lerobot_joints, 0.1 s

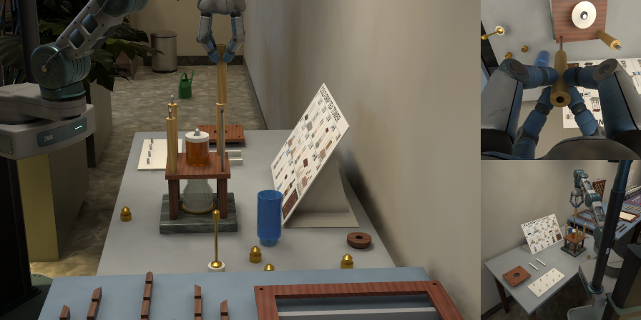R joints -1 -8 39 29 0 112 -66, 666 74 1154, 0 0 -100, 26 96 0, 15, tips 0 -18 156, 17 0 156, 0 16 156, -17 0 156. Torso joints 583. Base. Camera 1480 -1173 1459, -49 80 -35, 85 52 0
{"j1.pos": -1.3, "j2.pos": -7.6, "j3.pos": 39.0, "j4.pos": 29.0, "j5.pos": 0.1, "j6.pos": 111.9, "j7.pos": -65.8, "grip.pos": 9, "thumb_x.pos": 0.0, "thumb_y.pos": -17.8, "thumb_z.pos": 156.0, "index_x.pos": 17.1, "index_y.pos": 0.0, "index_z.pos": 155.7, "middle_x.pos": 0.0, "middle_y.pos": 16.2, "middle_z.pos": 155.9, "ring_x.pos": -17.0, "ring_y.pos": 0.0, "ring_z.pos": 155.7, "t1.pos": 583.0, "forward.pos": 0.0, "left.pos": 0.0, "turn_left.pos": 0.0}

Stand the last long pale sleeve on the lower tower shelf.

{"j1.pos": -1.1, "j2.pos": -8.0, "j3.pos": 38.8, "j4.pos": 30.2, "j5.pos": 0.1, "j6.pos": 111.0, "j7.pos": -65.6, "grip.pos": 0, "thumb_x.pos": 0.0, "thumb_y.pos": -7.8, "thumb_z.pos": 150.8, "index_x.pos": 1.8, "index_y.pos": 0.0, "index_z.pos": 147.6, "middle_x.pos": 0.0, "middle_y.pos": 0.7, "middle_z.pos": 147.7, "ring_x.pos": -2.6, "ring_y.pos": 0.0, "ring_z.pos": 147.9, "t1.pos": 583.0, "forward.pos": 0.0, "left.pos": 0.0, "turn_left.pos": 0.0}
